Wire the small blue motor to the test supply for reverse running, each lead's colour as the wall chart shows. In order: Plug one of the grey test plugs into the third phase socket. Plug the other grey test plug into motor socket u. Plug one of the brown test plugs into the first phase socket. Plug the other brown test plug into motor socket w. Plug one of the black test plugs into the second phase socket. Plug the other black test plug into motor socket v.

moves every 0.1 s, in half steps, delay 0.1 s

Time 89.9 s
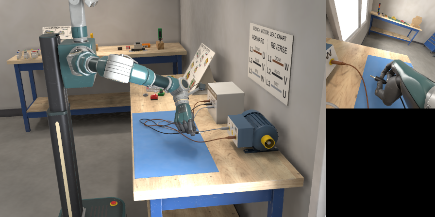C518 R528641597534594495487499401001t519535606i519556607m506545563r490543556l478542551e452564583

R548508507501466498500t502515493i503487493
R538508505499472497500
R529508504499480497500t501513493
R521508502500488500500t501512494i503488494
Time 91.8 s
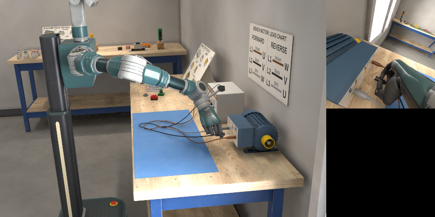C518 R554645599534594503510499401001t519535606i518557608m506546562r490543555l478542550e464567593

R504496502
hold
hold
hold
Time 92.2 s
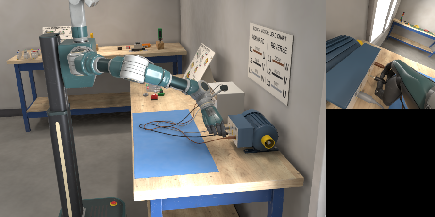C518 R556645599534594503510499401001t519535606i518557608m506546562r490543555l478542550e465568595

R499498502
R501498503
R504498505
R505498503
R505498503
R504498500
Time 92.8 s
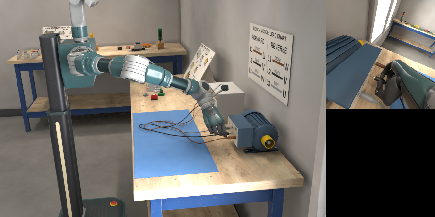C518 R557645600534594503510499401001t519535606i518557608m506546562r490543555l478542550e466568595

R504498502
hold
hold
R499496502t501508496i502492495m500500501
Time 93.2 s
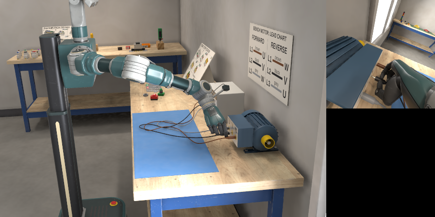C518 R558645600534594503510499401001t518535606i518557608m506546562r490543555l478542550e467568596

R501494503
R504494505t501510495i502490494
R512496507t502512494i502488493
R516498508t502514493i502487492
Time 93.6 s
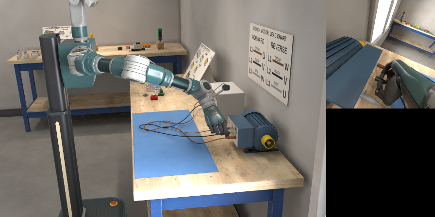C518 R559644600534594503510499401001t518535606i519557608m506546563r490543555l478542550e467568596

R519498510t503516492i503485491
R519500510t503518490i504484489
R523498512t503519489i503482488
R523498512t504519489
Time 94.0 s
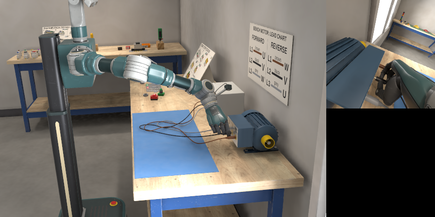C518 R561644600534594503510499400001t517536606i519557608m506546563r490543555l478542550e469569599

R521498511t504518489
hold
hold
hold
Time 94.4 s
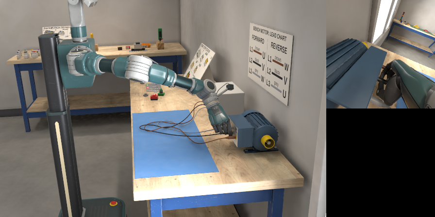C518 R563644601534594502509499400000t515536605i519557608m506546563r490543555l478542550e470570601

R502498505
R493498501
R491498500
R491498500
